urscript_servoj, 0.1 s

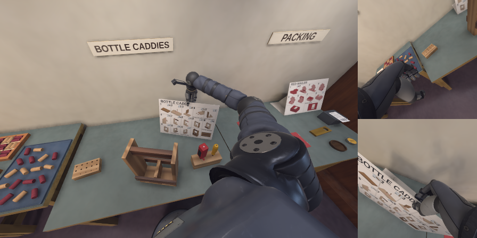R joints 44 61 -41 78 50 -79 54, 560 -512 282, -18 18 -97, 68 -69 -25, 0, tips 15 40 124, 21 53 125, 4 52 125, -13 51 122, -28 53 109. L joints 76 97 -94 103 109 -39 -35, 431 479 314, 0 0 -100, -88 48 0, 38, tips 15 -20 125, 21 -74 125, 4 -73 125, -13 -74 121, -28 -76 109. Torso joints 902. Base. Head -40 47. Camera 111 -52 813, 52 -44 -73, -64 -76 0
servoj([0.7743, 1.0588, -0.7083, 1.3582, 0.8770, -1.3835, 0.9443]) # right
rq_move(255) # right
set_thumb([0.015, 0.040, 0.124]) # right
set_index([0.021, 0.053, 0.125]) # right
set_middle([0.004, 0.052, 0.125]) # right
set_ring([-0.013, 0.051, 0.122]) # right
set_little([-0.028, 0.053, 0.109]) # right
servoj([1.3213, 1.6901, -1.6413, 1.7931, 1.9058, -0.6785, -0.6150]) # left
rq_move(154) # left
set_thumb([0.015, -0.020, 0.125]) # left
set_index([0.021, -0.074, 0.125]) # left
set_middle([0.004, -0.073, 0.125]) # left
set_ring([-0.013, -0.074, 0.121]) # left
set_little([-0.028, -0.076, 0.109]) # left
set_torso([0.902])
set_base([0.000, 0.000, 0.0000])
set_head([-0.7008, 0.8202])

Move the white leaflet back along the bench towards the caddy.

servoj([0.7734, 1.0906, -0.6936, 1.4333, 0.8889, -1.4270, 0.9766]) # right
set_thumb([0.017, 0.059, 0.116]) # right
set_index([0.021, 0.043, 0.122]) # right
set_middle([0.004, 0.048, 0.123]) # right
set_ring([-0.012, 0.049, 0.121]) # right
set_little([-0.027, 0.053, 0.108]) # right
servoj([1.3212, 1.6911, -1.6422, 1.7930, 1.9074, -0.6774, -0.6175]) # left
rq_move(155) # left
set_base([0.000, 0.000, -0.0005])
